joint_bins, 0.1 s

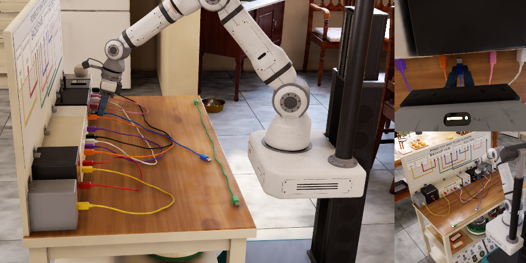R joints 17 35 93 9 37 -26, 669 -170 812, 28 1 -96, 3 -100 0, 14. Torso joints 347. Base. Camera 555 1654 1471, -11 -92 -37, -99 11 3

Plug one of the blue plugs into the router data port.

127 130 124 127 130 129 0 128 128 128 128
